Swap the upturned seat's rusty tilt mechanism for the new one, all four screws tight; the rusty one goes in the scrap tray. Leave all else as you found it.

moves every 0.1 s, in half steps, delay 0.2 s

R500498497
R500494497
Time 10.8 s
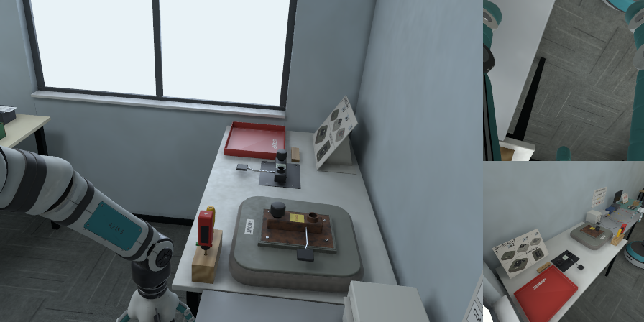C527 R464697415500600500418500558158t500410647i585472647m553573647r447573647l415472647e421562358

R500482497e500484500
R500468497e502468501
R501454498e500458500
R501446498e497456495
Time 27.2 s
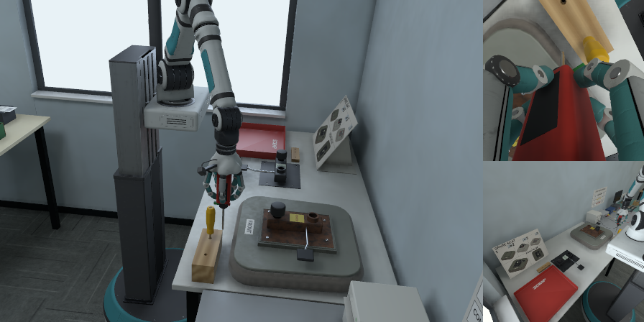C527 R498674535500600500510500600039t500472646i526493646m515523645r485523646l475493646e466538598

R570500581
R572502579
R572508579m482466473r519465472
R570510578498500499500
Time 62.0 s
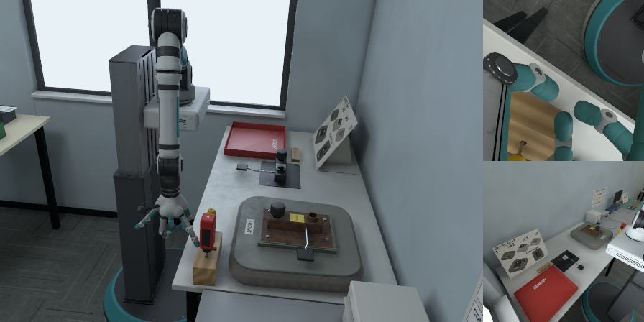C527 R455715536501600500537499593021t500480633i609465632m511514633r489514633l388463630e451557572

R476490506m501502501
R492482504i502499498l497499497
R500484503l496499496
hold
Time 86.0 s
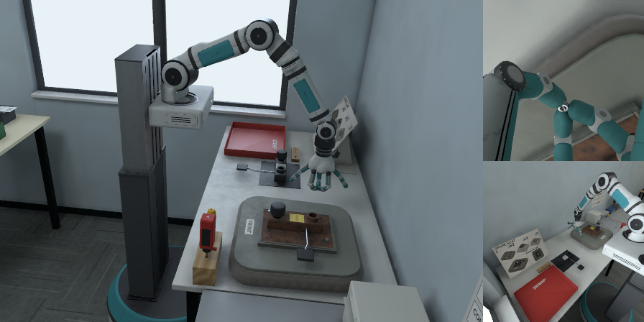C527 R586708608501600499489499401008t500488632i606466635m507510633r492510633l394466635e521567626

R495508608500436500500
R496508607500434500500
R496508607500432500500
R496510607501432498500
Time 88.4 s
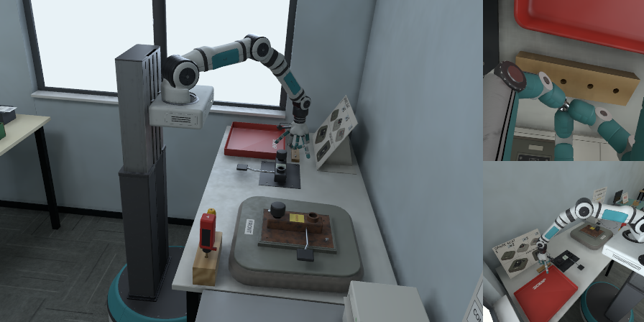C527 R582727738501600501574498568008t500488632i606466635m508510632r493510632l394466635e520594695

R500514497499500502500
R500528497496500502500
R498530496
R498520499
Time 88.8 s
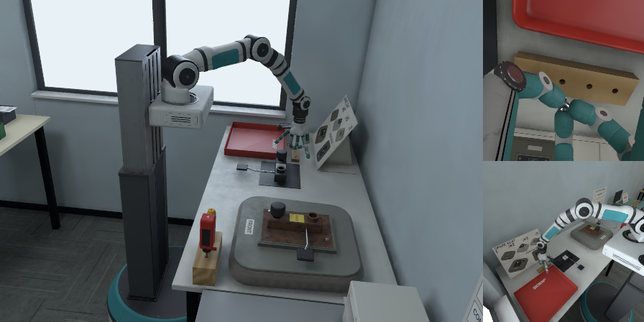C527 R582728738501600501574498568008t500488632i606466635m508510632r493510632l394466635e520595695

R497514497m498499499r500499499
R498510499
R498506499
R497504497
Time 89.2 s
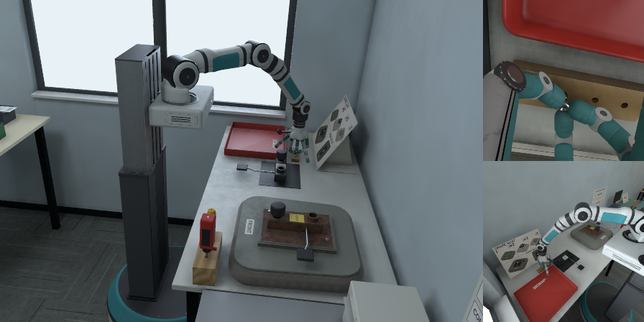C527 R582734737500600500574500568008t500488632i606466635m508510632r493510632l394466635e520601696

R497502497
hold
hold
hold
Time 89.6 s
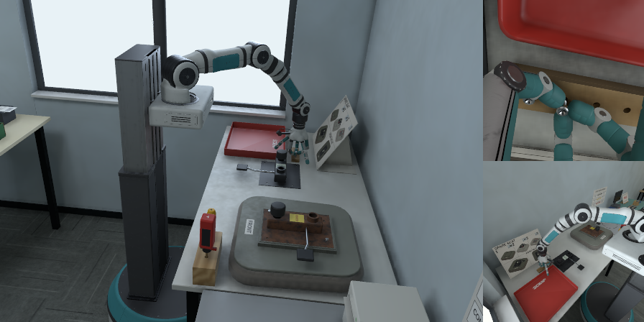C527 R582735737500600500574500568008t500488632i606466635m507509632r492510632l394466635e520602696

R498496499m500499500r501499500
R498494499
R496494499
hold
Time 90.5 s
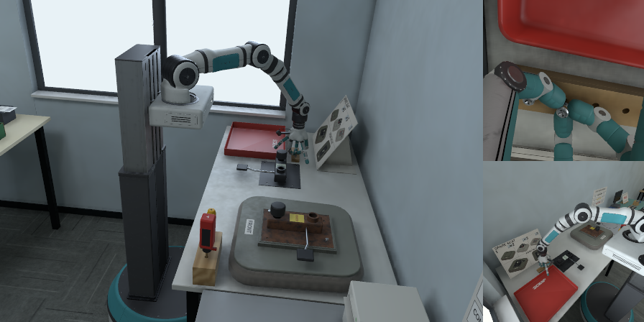C527 R582735737500600500574500568007t500489632i606466635m507509632r493510632l394466635e520601696

R490500494
R492500494
R497502497
R501500498m499500500
R501500498
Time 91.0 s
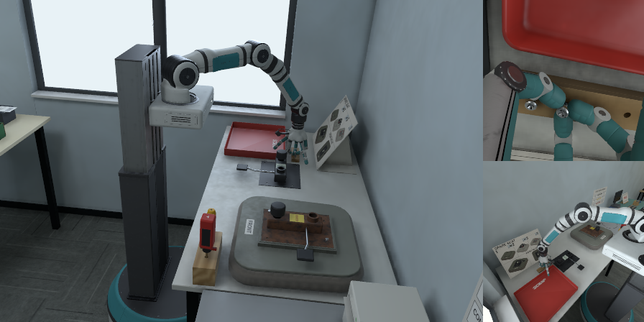C527 R581736737500600500574500568007t500489632i606466635m507509632r493510632l394466635e520600696

R500500497
hold
Rm499500499
hold
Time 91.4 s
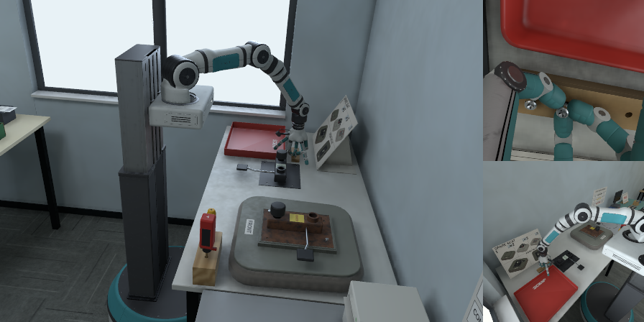C527 R581736737500600500574500568007t500489632i606466635m507509632r493510632l394466635e520601696

hold
Rm499500500
Rt500499500m500500501r499500500
Rm501501500r499501500
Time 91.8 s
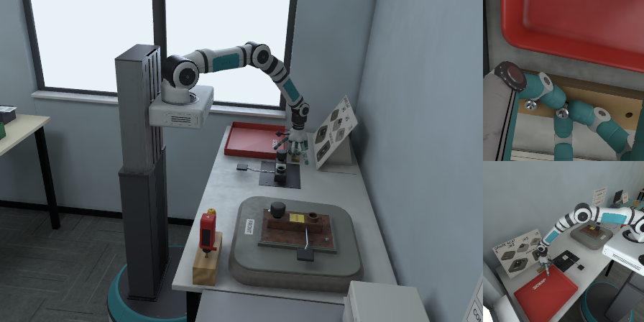C527 R581736737500600500574500568006t500489632i606466635m506509632r493510632l394466635e520601696

Rt500498500
Rt500498500m501502500r499502500
Rt500496501m503504501r498504501
Rt500494501m504505501r496505501
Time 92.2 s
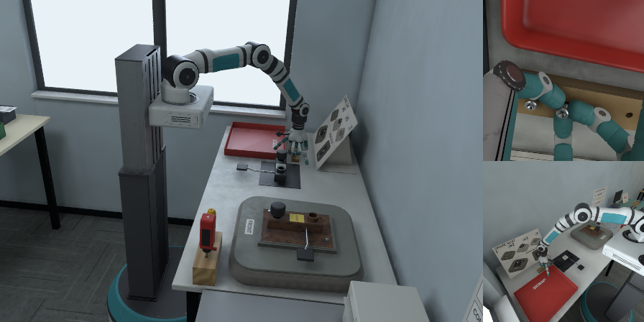C527 R581736737500600500574500568008t500488632i606466635m507509631r492510632l394466635e520601696

Rt500494501m504505501r496505501
Rt500495501m503504501r497504501
Rm502503501r498503501
hold
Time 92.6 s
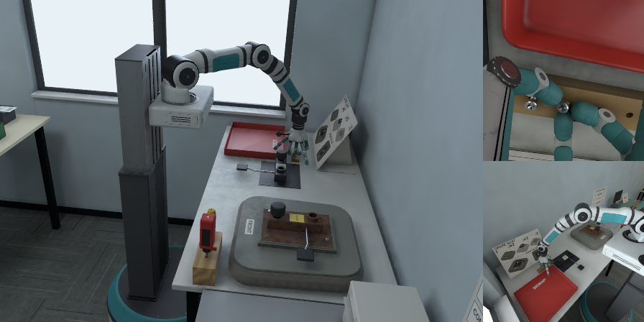C527 R581736737500600500574500568017t500483632i606466635m510513632r490514632l394466635e520601696

Ri507498494l493498494
Rt500501500i504499496m499500500r501500500l496498496
Ri501500499l499499499
Ri497501502r501499500l502501502
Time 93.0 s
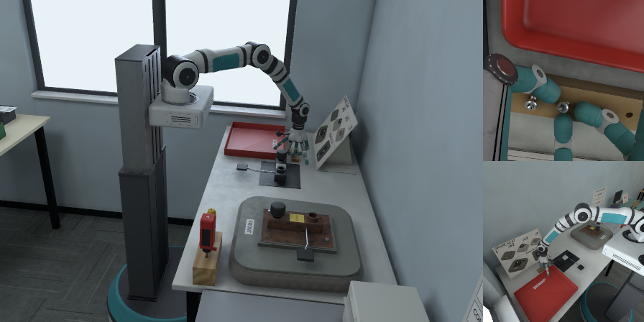C527 R581736737500600500574500568022t500481632i609465633m511515632r488516632l391465633e520601696

Rl503501503
Ri498501502
hold
Ri499500502m500499500
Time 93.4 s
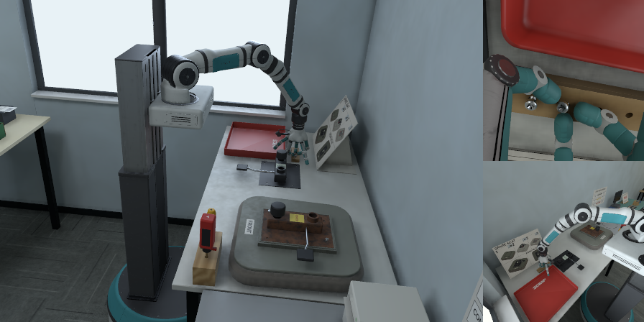C527 R581736737500600500574500568020t500482632i607465633m510515632r489515632l392465634e520601696

Rl499500499
hold
Ri500500499
Ri501500499l501500501
Ri500500499
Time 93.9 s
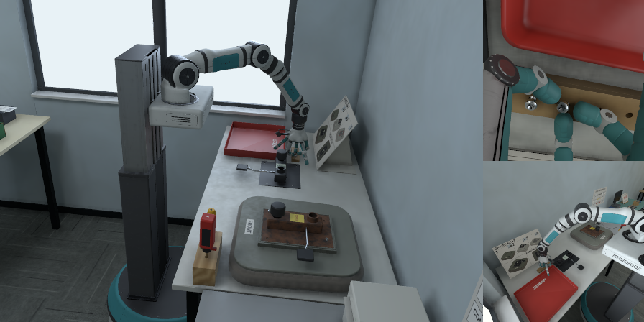C527 R581736737500600500574500568019t500482632i606465635m510514632r489515632l393465634e520601696

R498496499i499500501
Ri499500501l499500499
R500496500
R502496501
R503496503t500500501i507498494m500500501r500500501l494498495
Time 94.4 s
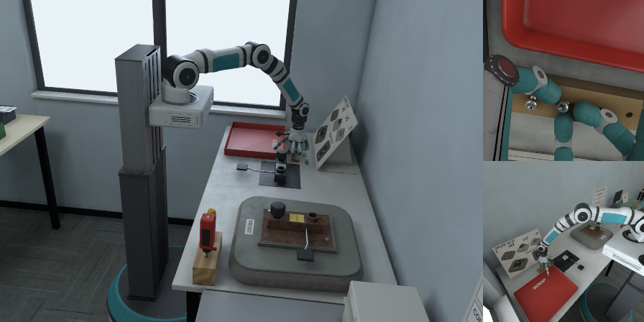C527 R581736737500600500574500568019t500482632i606466635m510514632r489515632l394465635e520601696

R503496503t500504501m498497501r502497501
Rm497497501
Rt500505500m497496500r503496500
R497498497t500505500m497496500r503495500
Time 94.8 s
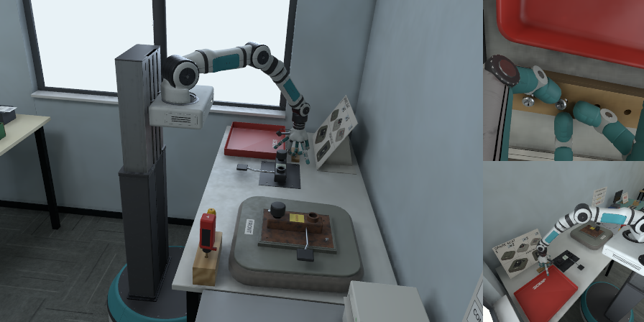C527 R582736737500600500574500568018t500483633i610464631m510513632r490515633l389464631e520602696

Rt500505500m497496500r503496500
Rt500501500m499500500r503496500
Rt500501498i499500501m499499498r501499498l501500501
R498498499t500501498i498501502m499499498r501499498
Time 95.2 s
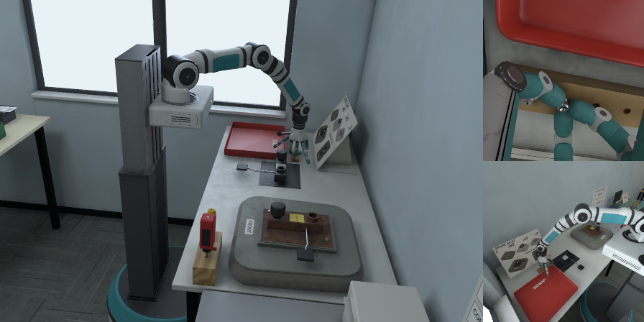C527 R582736737500600500574500568008t500489633i612464629m507509633r492510634l387464629e520602696

Rt500501500i499500501m499499500r500500499
Rt500500501i500500499m500500501r500500501l499500500
Rr499501501
Rt500499500m501501500
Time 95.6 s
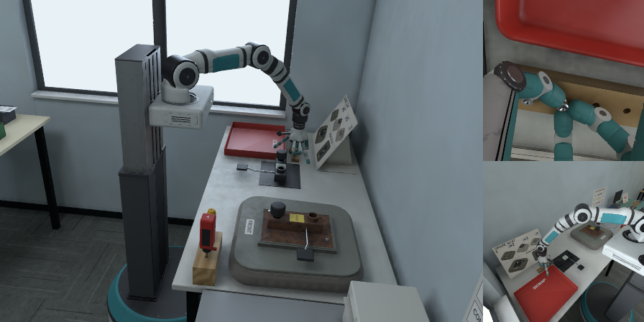C527 R582736737500600500574500568008t500488633i611464631m507510633r493510633l388464630e520602696

Rt500498500i503499497r499501500
Rt500497500m502503500r498503500
Rt500493500i504499496m504505500r496506500
Rt500494499m503504499r497505499
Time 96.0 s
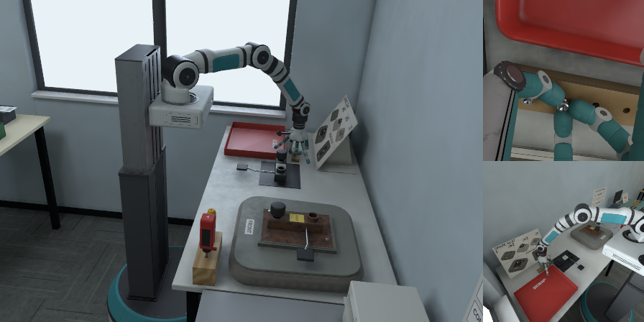C527 R582735738500600500574500568010t500487634i609465633m508510634r492511634l388464630e520602696

Rt500495499i504499496r498502499
Rt500500499i502499498r500500499
R497492497
R497488497t500502500
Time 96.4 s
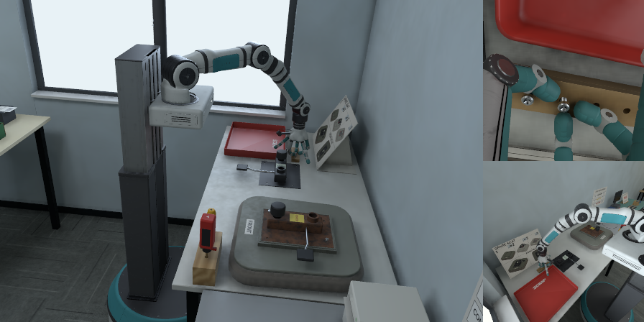C527 R582736737500600500574500568022t500481633i609465633m511514633r489515633l388464630e520602696

R498482499i504499496
R500476497
R499464486500506500500
R498452472500514500500m499500500
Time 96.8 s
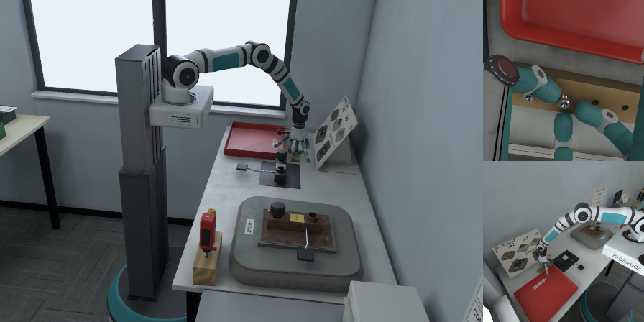C527 R582734737500600500574500568021t500482632i609465633m511515633r489515633l388464630e520600696

R500448442500524500500
R499450412500532500500
R498456394502540501500
R498460391502544501500
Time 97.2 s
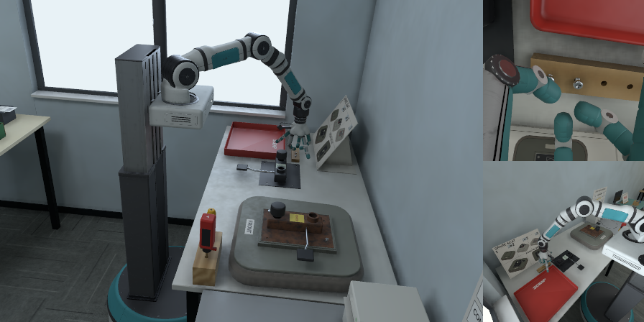C527 R582725731501600500580499560020t500482633i609465632m510515633r489515633l388464630e520590692

R500466389500550503500
R500470389499552502500
R500474389499556502500
R498474388499558502500
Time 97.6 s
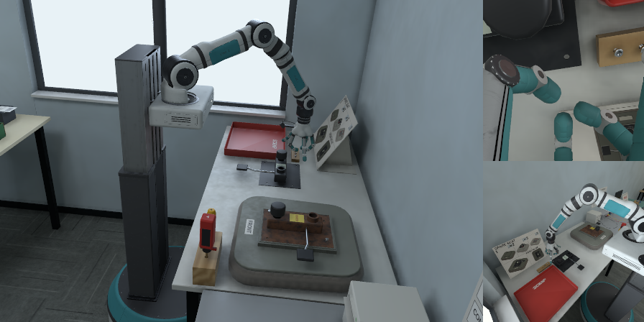C527 R582717708500600501595500531020t500482633i609465632m510515633r489515633l388464630e522576680

R499476387499562502500
R499478387500564503500
R499480387500566503500
R499480387497566503500
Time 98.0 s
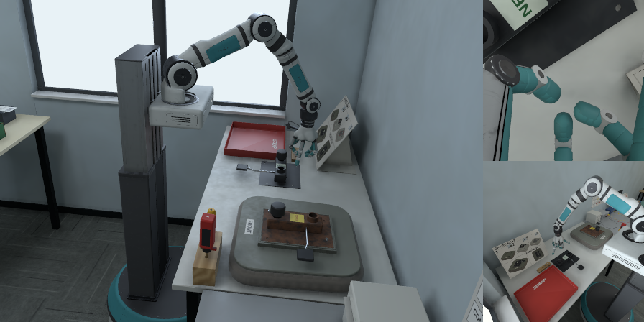C527 R583712685500600501599501488020t500482633i609465632m510515633r489515633l388464630e522568667

R499482387497568503500
R499482387499570502500
R499484387499570502500
R499486387497572503500
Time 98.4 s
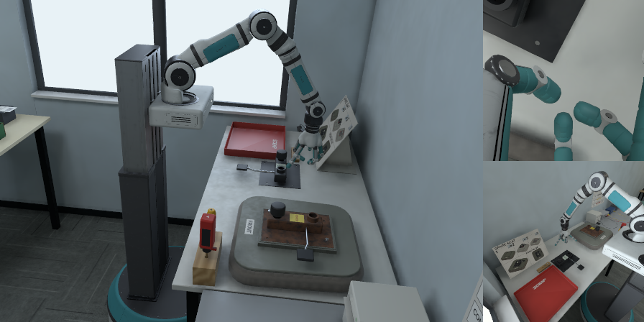C527 R583708660498600501581503442020t500482633i609465632m510515633r489515633l388464630e522564653

R499486387497572503500
R499486387499572502500
R499486387499570502500
R498488385497570503500
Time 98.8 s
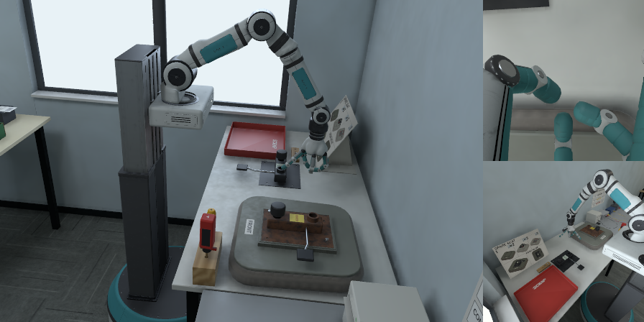C527 R583705636497600502540503408020t500482633i609465632m510515633r489515633l388464630e521563640

R499490387497570503500
R499492387497568503500
R499492387497566503500
R499492387497564503500
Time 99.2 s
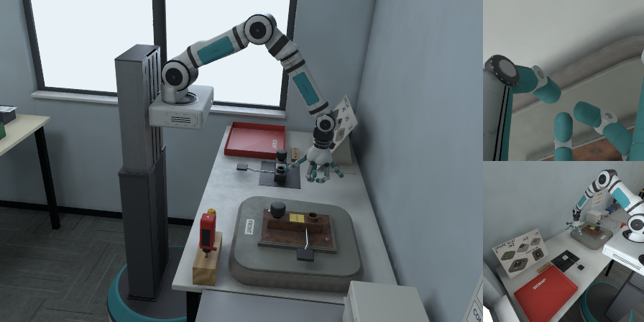C527 R583703612496600503488503401020t500482633i609465632m510515633r489515633l388464630e520564627

R499494387497562503500
R499496387497560503500
R499498387496558502500
R499500387496554502500
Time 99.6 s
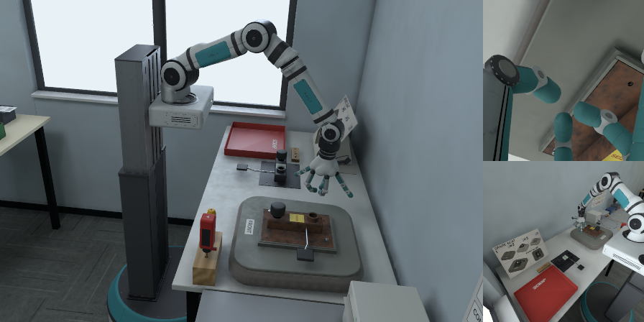C527 R584702588495600504443501418020t500482633i609465632m510515633r489515633l388464630e518569615

R499502387497550503500
R499506387497548503500
R500514389496542502500
R499520397497538500500
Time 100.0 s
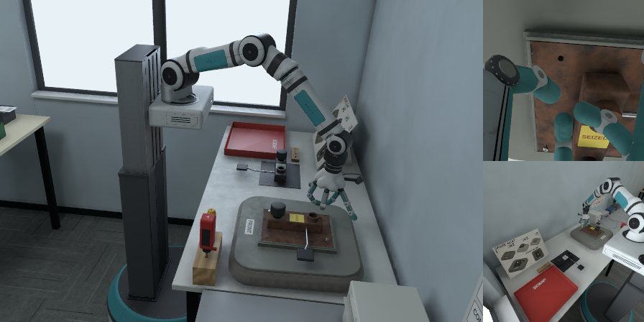C527 R584702563495600505415498448020t500482633i609465632m510515633r489515633l388464630e517579603

R498528422497530500500
R497532451497520500500
R498522477
hold
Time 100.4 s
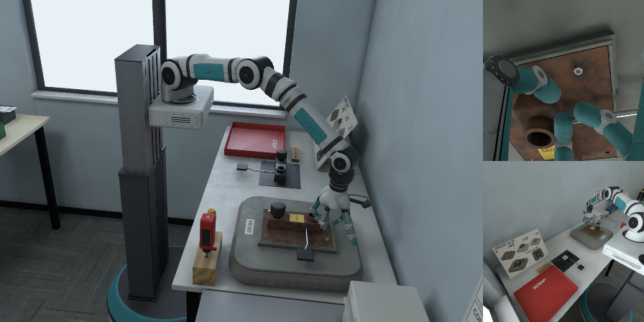C527 R584706541495600505403496474020t500482633i609465632m510515633r489515633l388464630e516595593

R499498502498500499500
hold
R500500503
R499514504
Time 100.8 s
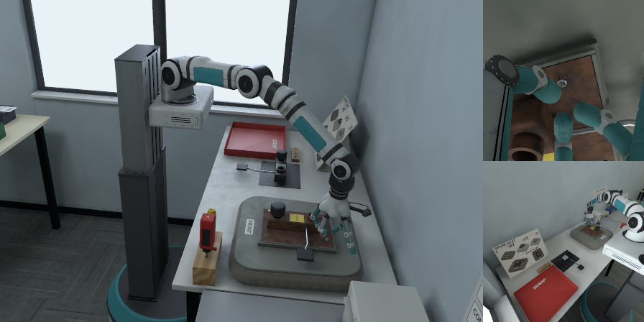C527 R584710538495600504403496478020t500482633i609465632m510515633r489515633l388464630e516600592

R499534507
R498538506
R499530502
R499522502
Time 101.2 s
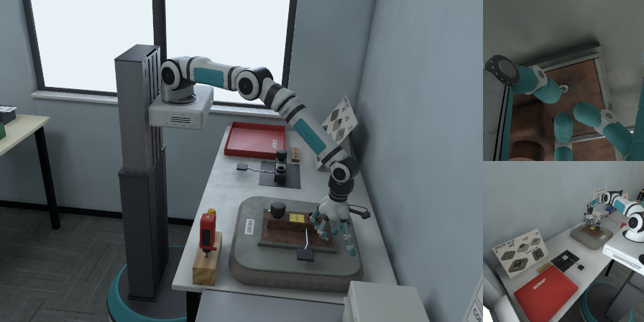C527 R584713539495600504403496478020t500482633i609465632m510515633r489515633l388464630e517603592

R499514502
R497506503
hold
R496502502
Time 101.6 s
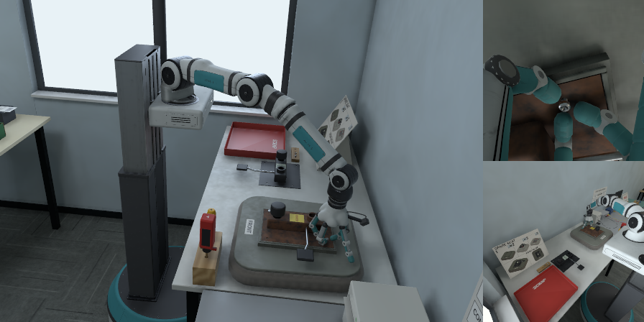C527 R585719539495600504403496478020t500483632i609465632m510515633r489515633l388464630e517607592

hold
Rm500499500r501499500
Rt500503501m498496500r503496500
hold
Rt500504501m497496500r503496500
Rt500504501m497496500r503496500
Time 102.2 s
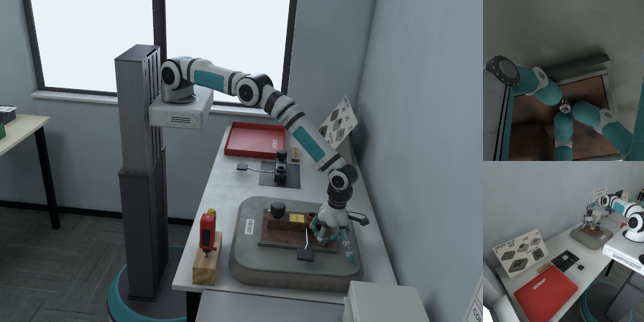C527 R585719539495600504403496478016t500484632i609465632m509513633r490513633l388464630e517607592

Rt500504501m500500501r503496500
Rt500504501r500500499
Rt500500499i503499497m499499499r501499498
Ri501499498l501500501
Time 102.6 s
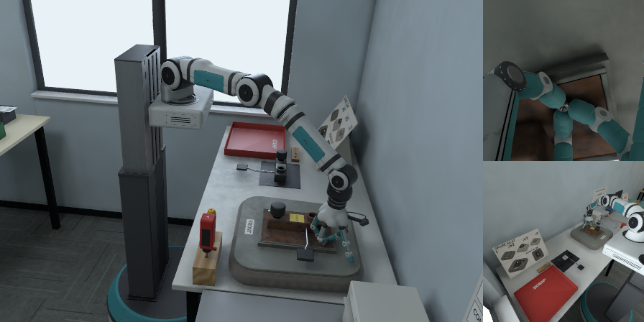C527 R584719539495600504403496478008t500489633i609465632m508510633r493510633l388464630e517607592

Ri501500499l502500502
Ri500500499l502501502
Rl502501502
hold
hold
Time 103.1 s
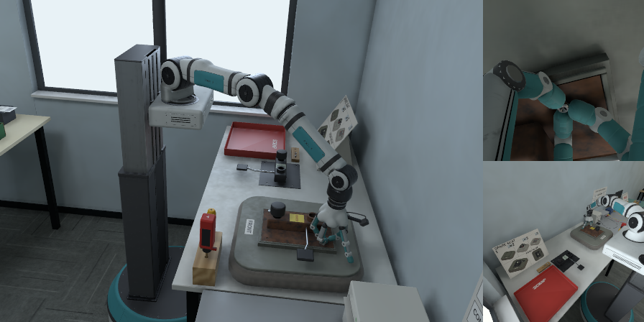C527 R584719539495600504403496478008t500488631i606466635m508509632r492510632l390464632e517607592

R499496502
R499494502
R499492502i504499497r502499500
R499490502
R497488503m498499499l501500500
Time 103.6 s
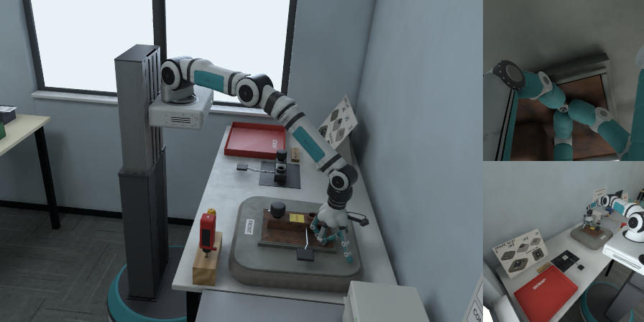C527 R584719539495600504403496478009t500488632i605466636m508510632r492510632l391465633e517607592

R497488503t500501500r501499499
R499484502
R499480502l502501502
R499464507498496499500
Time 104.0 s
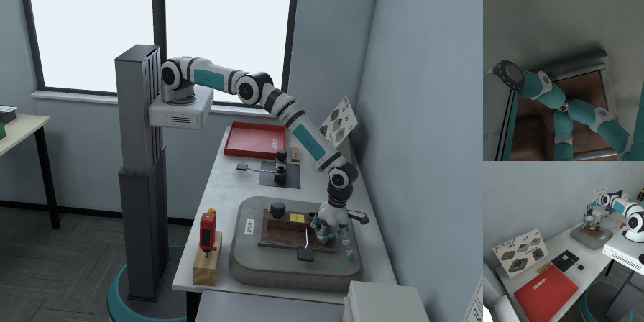C527 R584717539495600504403496478008t500488632i608465633m507509632r493510633l392465634e517606592

R497446516498488499500
R497434544500478500500
R498434574503470500500
R499446597501464498500
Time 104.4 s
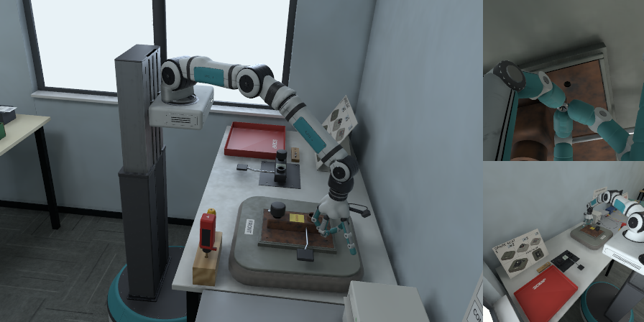C527 R584710540495600503403496474008t500488632i609465633m507509632r493510633l394466635e517598593

R497462608501460498500
R496476612503454500500
R496484612503452500500
R498492614503450497500
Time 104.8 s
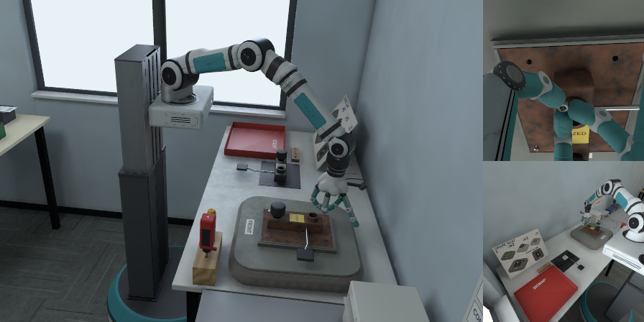C527 R584699559496600503413497450008t500488632i609465633m507509632r493510633l394466635e516578602

R498496614503446497500
R499498612504444498500
R498500611503442500500
R496504612501440498500
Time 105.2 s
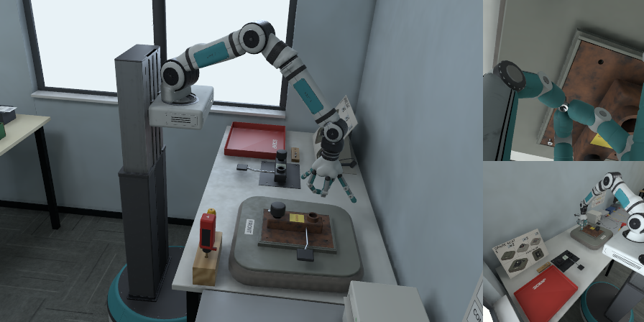C527 R584698583496600502438499422008t500488632i609465633m507510632r492510633l394466635e517567614

R496506612503438497500
R496508612504438498500
R498510611504436498500
R498512611503434497500m500499500
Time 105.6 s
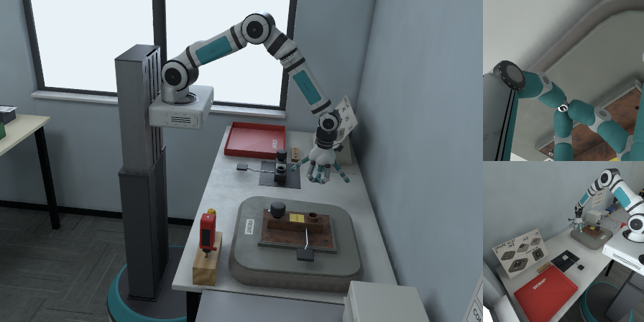C527 R584699607496600502478501402008t500488632i609465633m507510632r492510633l394466635e518562626

R498512611503434497500
R498512611501434498500
R499514609501434498500
R497516608503434497500
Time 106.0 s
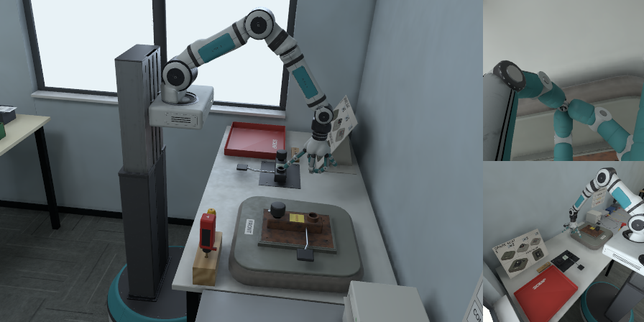C527 R584701631497600501527502404008t500488632i609465633m508509633r493510633l394466635e520561638

R496518610503434497500
R496518610501434498500
R497518608501434498500
R497518608503436500500
